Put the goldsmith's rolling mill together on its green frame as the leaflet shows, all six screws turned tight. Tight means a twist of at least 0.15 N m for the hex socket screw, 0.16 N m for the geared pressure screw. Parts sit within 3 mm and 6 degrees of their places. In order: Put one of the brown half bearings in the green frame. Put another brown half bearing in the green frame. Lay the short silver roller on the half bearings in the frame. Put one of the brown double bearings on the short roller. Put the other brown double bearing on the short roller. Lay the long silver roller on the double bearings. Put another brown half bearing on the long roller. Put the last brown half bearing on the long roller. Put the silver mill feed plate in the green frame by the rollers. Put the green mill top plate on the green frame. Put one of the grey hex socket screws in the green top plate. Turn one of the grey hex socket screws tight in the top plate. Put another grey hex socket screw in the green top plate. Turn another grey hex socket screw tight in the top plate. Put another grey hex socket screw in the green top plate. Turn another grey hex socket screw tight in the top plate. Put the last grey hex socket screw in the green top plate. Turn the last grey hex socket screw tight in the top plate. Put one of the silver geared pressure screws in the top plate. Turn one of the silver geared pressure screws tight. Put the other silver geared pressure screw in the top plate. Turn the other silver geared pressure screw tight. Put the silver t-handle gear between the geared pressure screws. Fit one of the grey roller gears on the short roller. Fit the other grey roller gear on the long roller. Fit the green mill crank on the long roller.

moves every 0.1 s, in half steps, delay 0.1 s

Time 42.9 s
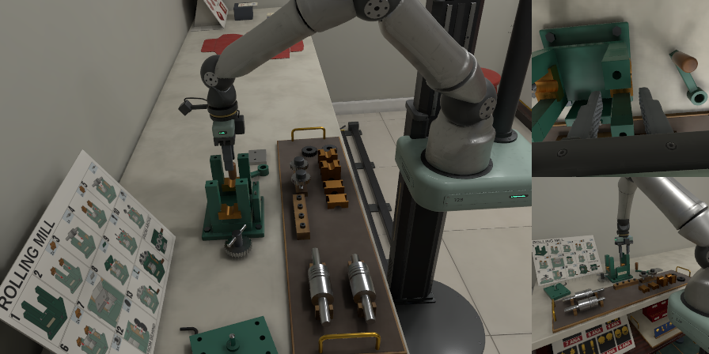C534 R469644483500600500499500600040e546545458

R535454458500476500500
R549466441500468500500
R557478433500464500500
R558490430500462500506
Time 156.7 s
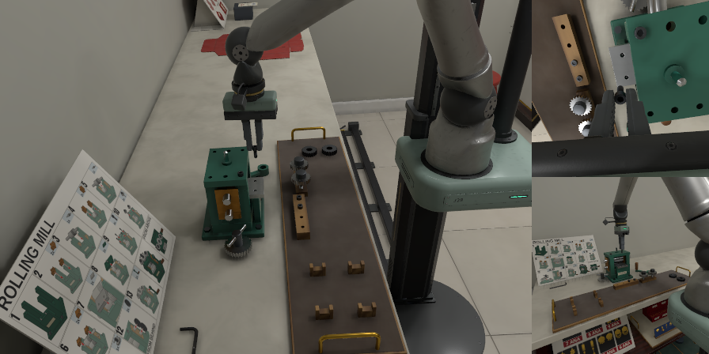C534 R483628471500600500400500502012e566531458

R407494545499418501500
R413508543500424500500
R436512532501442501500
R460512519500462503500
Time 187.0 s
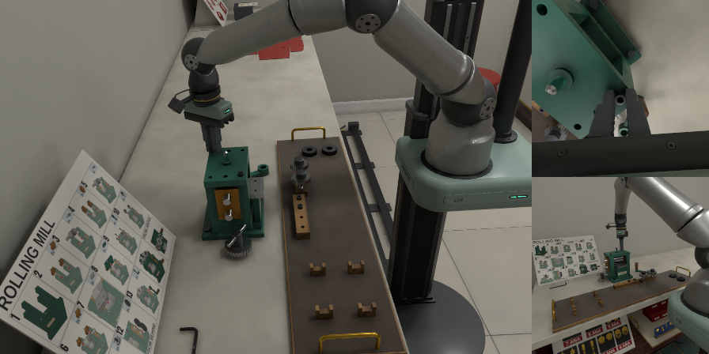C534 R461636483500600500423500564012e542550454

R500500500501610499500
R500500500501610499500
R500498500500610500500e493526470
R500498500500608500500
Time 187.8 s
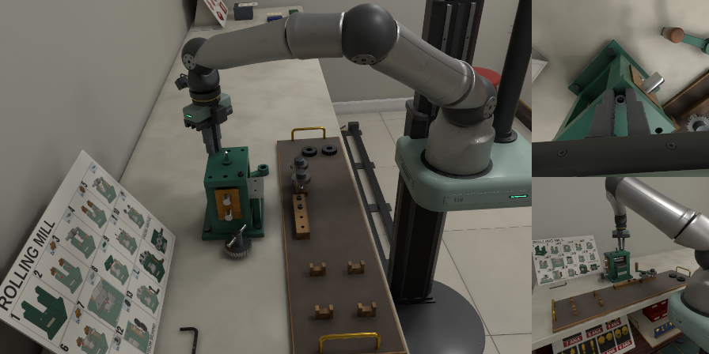C534 R461636482500600499572500570012e540560442

R500498500501608499500
R500498500500610500500e495528480
R500498500500610500500
R500500500500610500500
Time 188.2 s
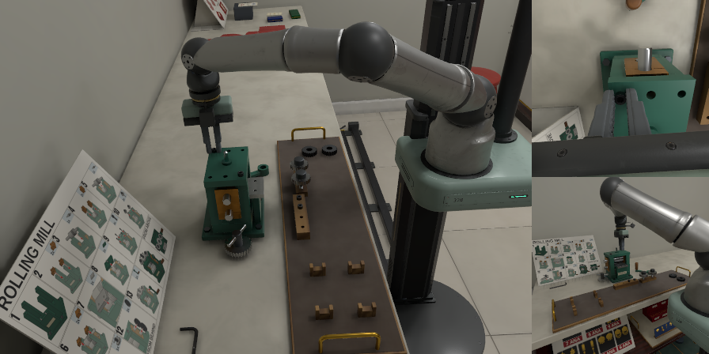C534 R461636482500600499600500495013e538567437

R499500501500610500500e493528484
R500500500501610499500
R500500500501610499500
R501500501500612500500e493528487
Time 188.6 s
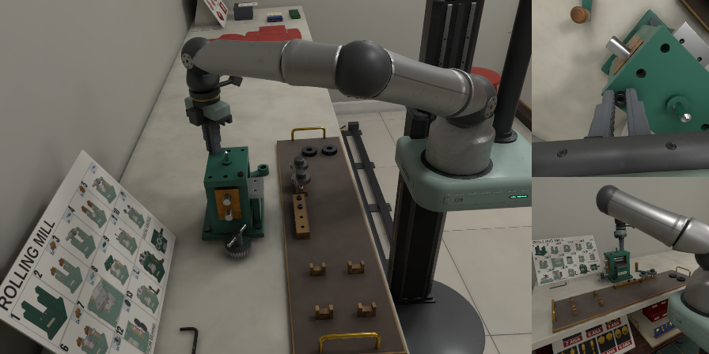C534 R460636482500600500563500423012e537573434

R501500501500604500500
R500500500500564500500
R500500500501522501500
hold
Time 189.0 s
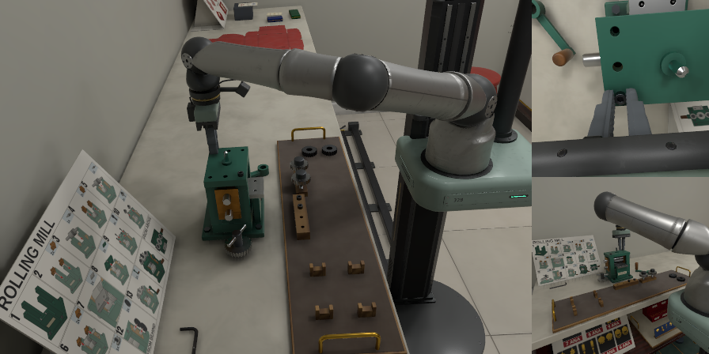C534 R461636482500600499500499400012e536577432

hold
R500500500500500500512
hold
hold
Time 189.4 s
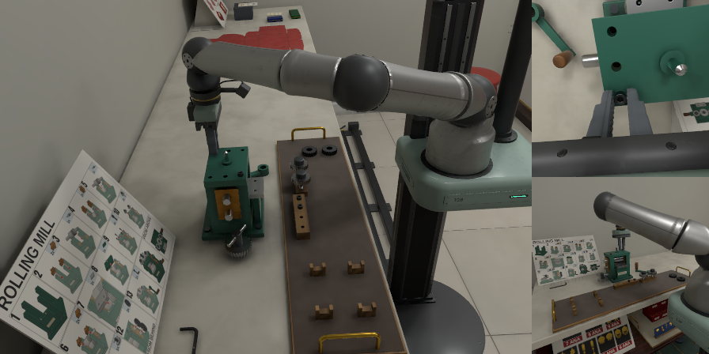C534 R461636482500600500498500400024e536577432

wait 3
R500492500500498500503
R504482499500492500500
R516470496500474500500
R530462491500456500500e526470489
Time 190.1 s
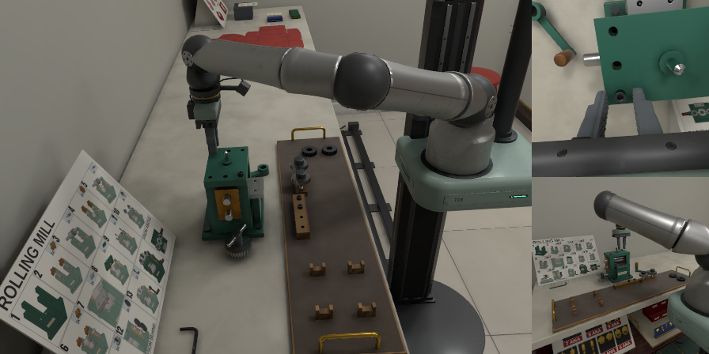C534 R461634482500600500500500400027e536576432

R544464488500436500500e538462482
R553474482500420500500e548454478
R560484481500414500500e554450478
R563494478501412499500e558452480
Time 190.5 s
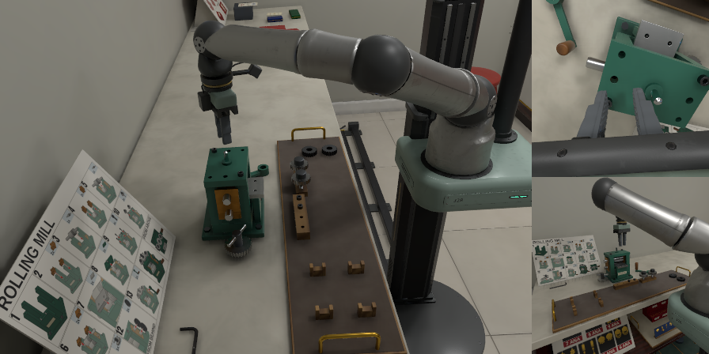C534 R470627480499600500545500411027e545567428

R563506478501412499500e560454484
R560516481500412500500e557456489
R557524484500414500500
R555532482501414499500
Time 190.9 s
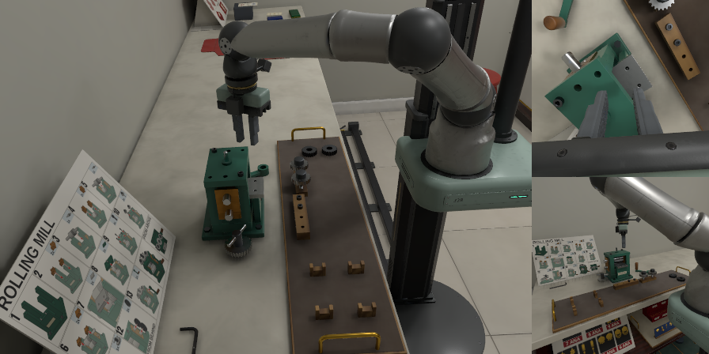C534 R483628475499600500591500458027e558557425

R550540482501412499500
R547544485500412500500e535466513
R543548486500414500500e527470516
R540550486500412500500e520470520
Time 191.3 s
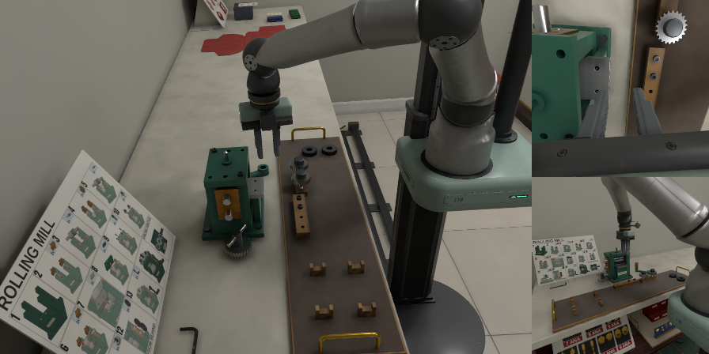C534 R493635472500600500599500515027e567548426

R537552489500412500500e512472524
R534556489500412500500
R531558489500414500500
R530556491500414500500
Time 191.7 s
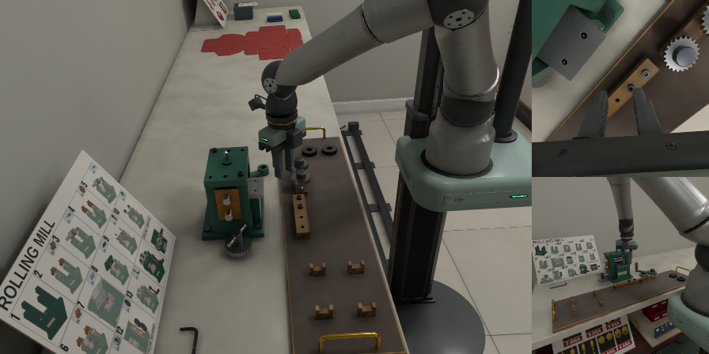C534 R503648469500600500562501579027e570542432

R528556492500416500500
R524552493500424500500
R517540495500442500500e486500514
R510524496500462500500
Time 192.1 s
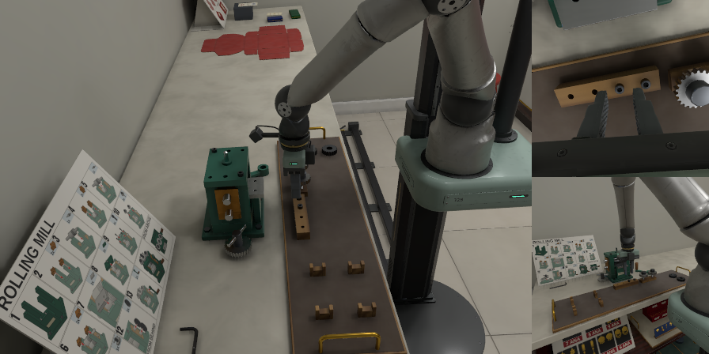C534 R509661467500600500504500600027e567539438

R506512497500482500500
R501504499500494500500
R500500500
hold
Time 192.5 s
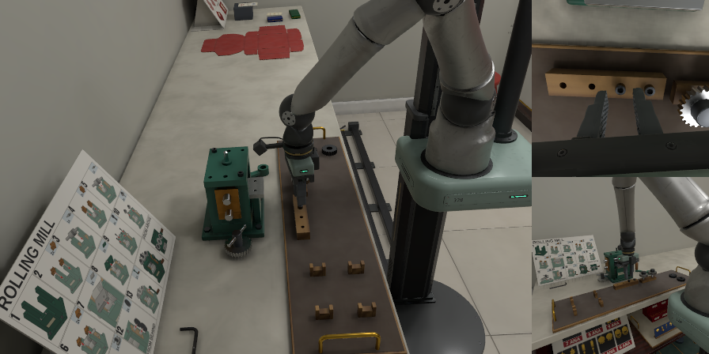C534 R510664466500600500486500599027e566540439

R500502500
R500514500
R500526500
R500528500
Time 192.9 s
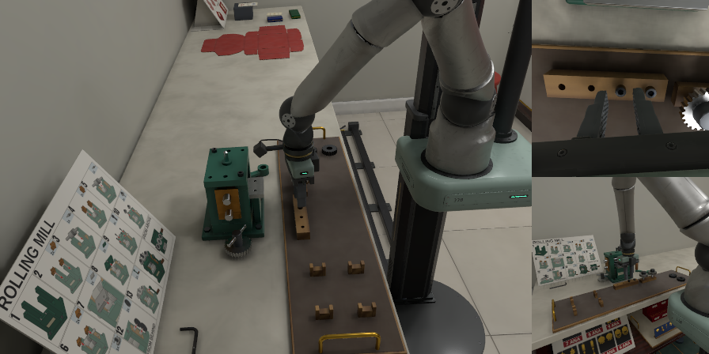C534 R510666466500600500486500599027e565540439

R501522501
R501512501
hold
hold
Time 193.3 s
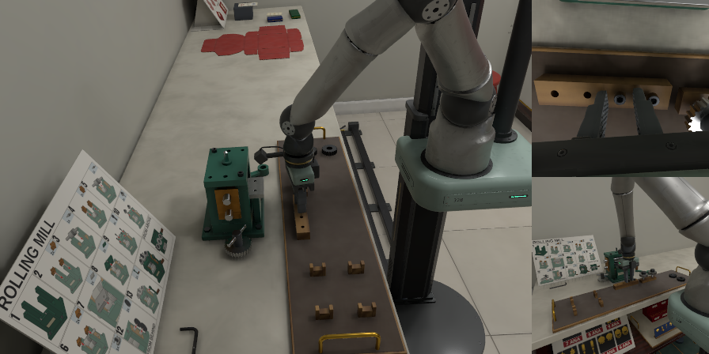C534 R511670467500600500486500599027e562542439

hold
R500500500500500500473
hold
hold
hold
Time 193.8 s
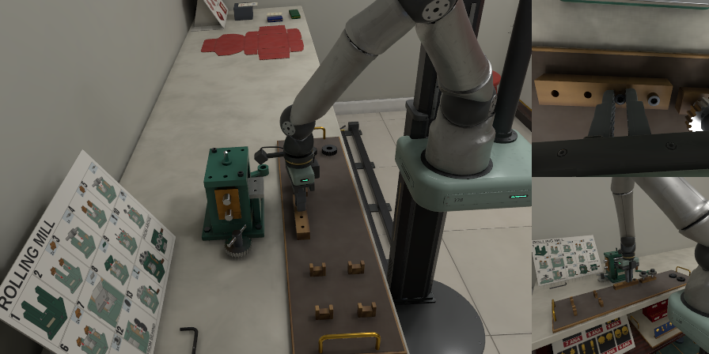C534 R511670466500600500486500599012e562542439

R500496500
R500488500
R497476500500498500500
R497464500500494500500
R493450498500482500500
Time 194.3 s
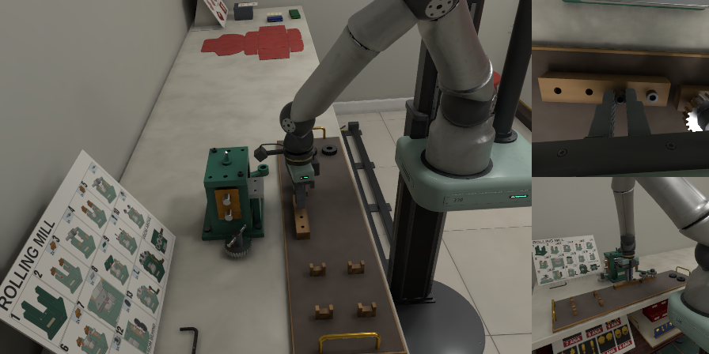C534 R510668466500600500485500599012e564541439

R483436497500462500500
R473426493500440500500
R465420492500424500500e526472533
R458418491500418500500
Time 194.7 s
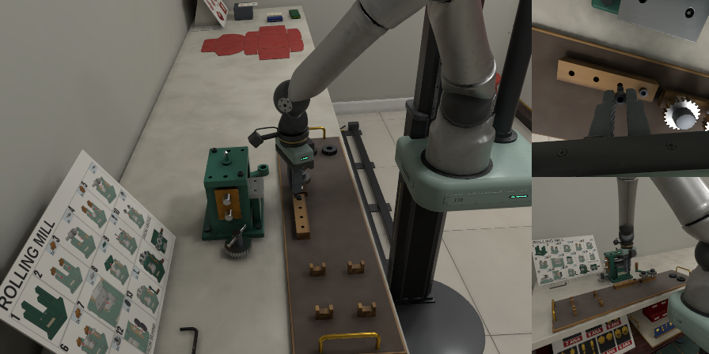C534 R507654466500600500458500591012e570534445

R453420489500416500500
R448426489500414500500
R441430485500414500500
R434438484500414500500
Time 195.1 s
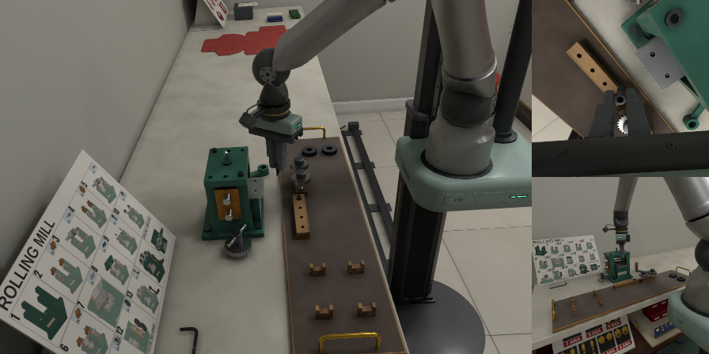C534 R497636464500600500412500547012e573530452

R428446483500414500500
R421462482501414501500e452524499
R415480479499414501500e441534496
R415498479499416501500
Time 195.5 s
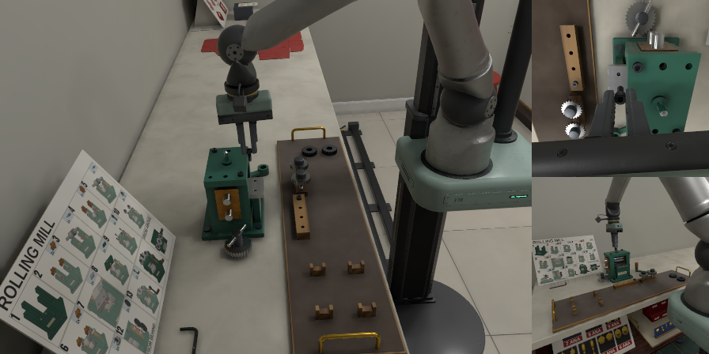C534 R481624460500600501401500483012e565533455

R418516482499420501500
R435524485499434501500
R453522489499452501500
R476514495500472503500
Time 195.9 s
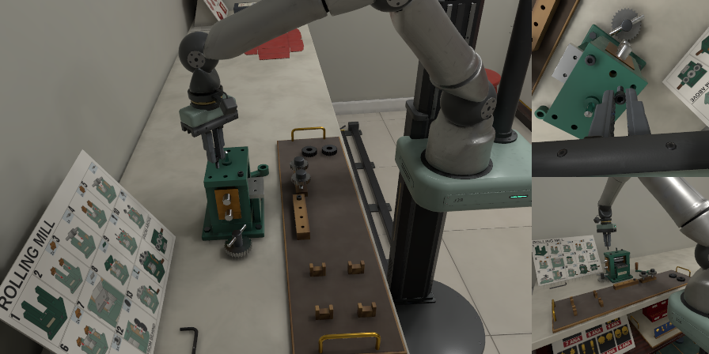C534 R465626456500600500424500435012e551542455

R492506497
R499502499500498500500
hold
hold
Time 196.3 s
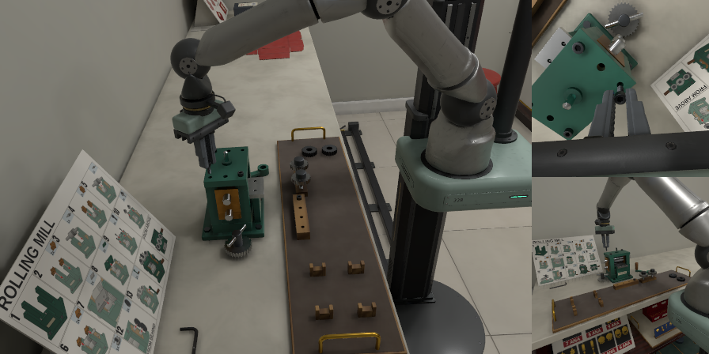C534 R461628455499600500437500423012e548544456

hold
R501506501
R500512500
R500514500500502500500
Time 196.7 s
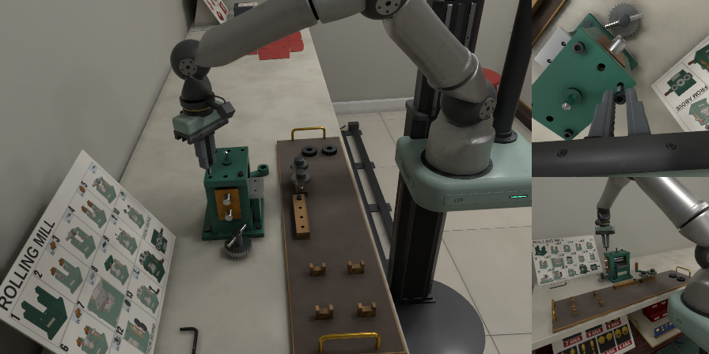C534 R461629455500600500437500423012e548545456

R500514500
R500514500
R500514500
R500514500
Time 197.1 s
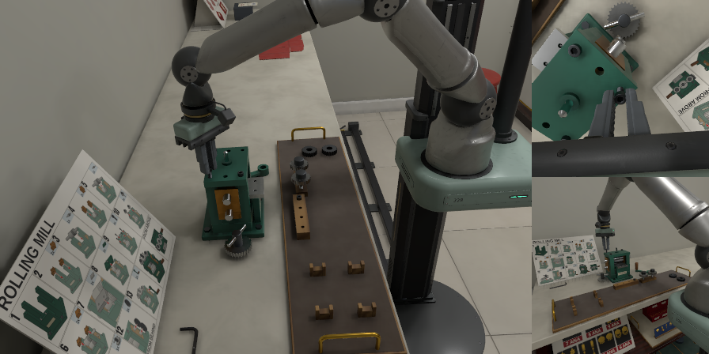C534 R461632455500600500436500423012e547545455

R500514500
R500512500
R500508500
hold
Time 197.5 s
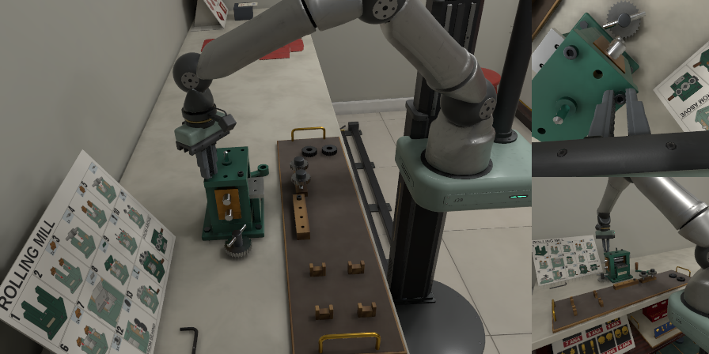C534 R461635455499600500436500423012e546546455

hold
R501504501499546499500
R501504501499592499500e500512472
R500504500501608499500
R500504500501610499500
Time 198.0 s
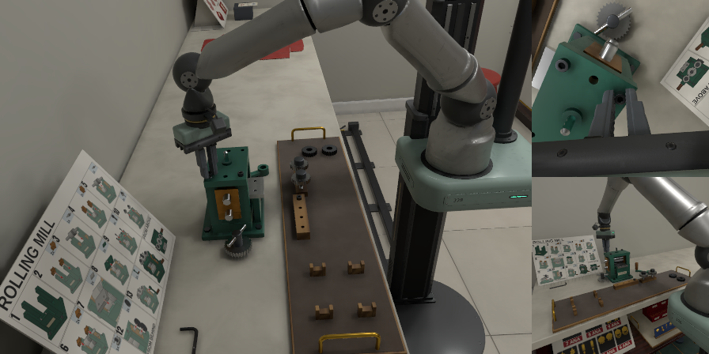C534 R461635455500600499414499449012e546547452

R500504500500612500500
R500502500500612500500
R500502500501610499500e500520466
R500502500501610499500
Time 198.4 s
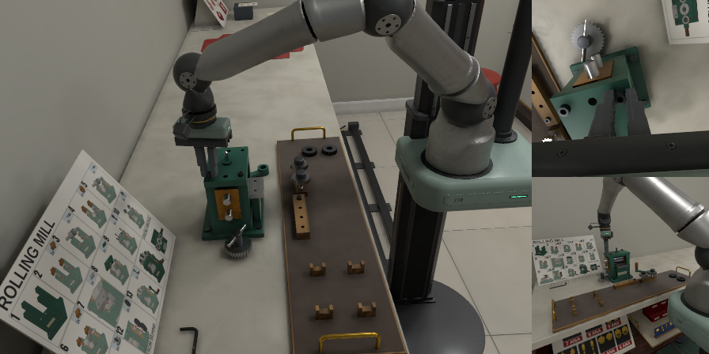C534 R461635455500600500404500529012e547550446

R500502500500610500500
R500502500500610500500
R500502500500610500500e499524467
R499502501500610500500
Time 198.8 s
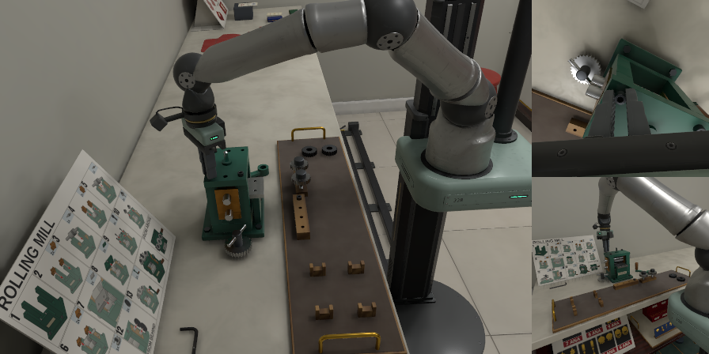C534 R461635455500600500457500590012e547554440

R499502501501612499500
R499502501501612499500
R499502501500610500500e498528472
R499502501501610501500
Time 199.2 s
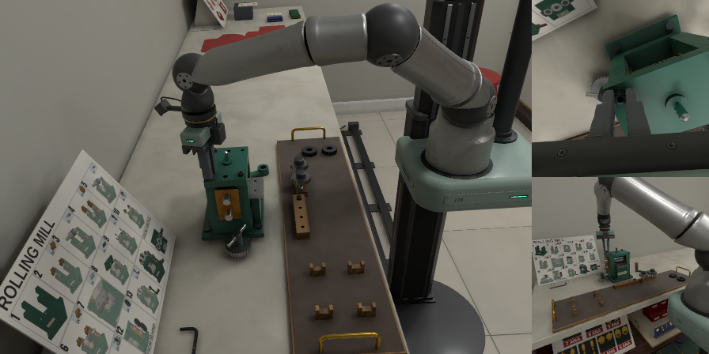C534 R461635455500600500539500592012e547559434

R499502501501610501500
R499502501500610500500
R500502503500610500500e496530479
R500502503501610499500
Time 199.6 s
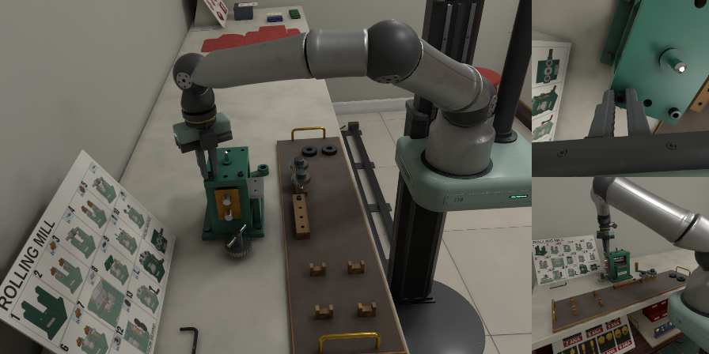C534 R461635455500600499594500533012e547564429

R500502503501610499500
R500502503500610500500e497528480
R500502503501610499500
R500502503501610499500
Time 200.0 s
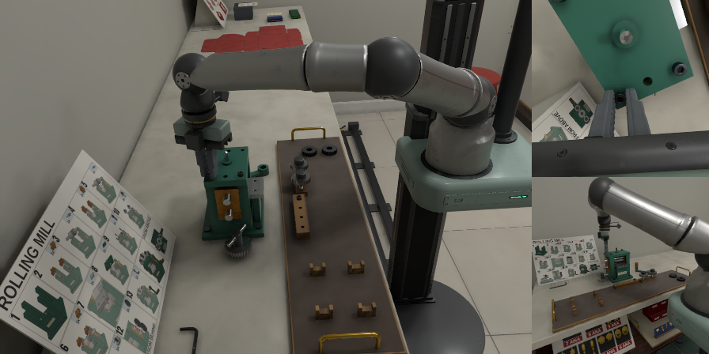C534 R461635455500600499588500453012e546570425

R500500503501610499500e495530486
R501500501501602499500
R501500501501564501500
R501500501501522501500
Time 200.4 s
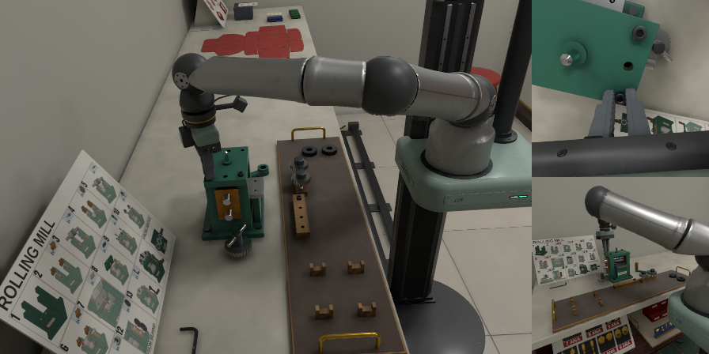C534 R461635455500600499526499404012e545576422

R501500501501504499500
hold
hold
R501504501500498500510
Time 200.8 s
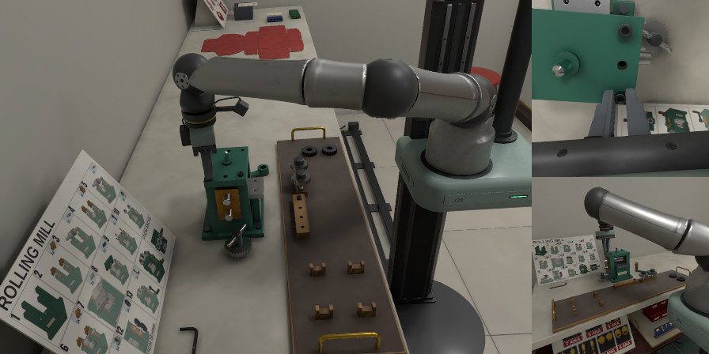C534 R461635455500600500516500401012e545576422

R501506501500492500507
R500504500500454500500
R499500499500412500500e504484507
R500500500500392500500
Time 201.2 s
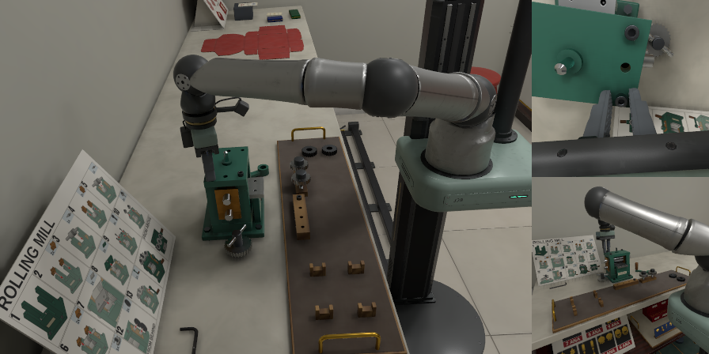C534 R461636455500600500530500405019e545575422

R500500500500390500500
R500498500500390500500e504476513
R500500500500390500500
R500502500500390500500
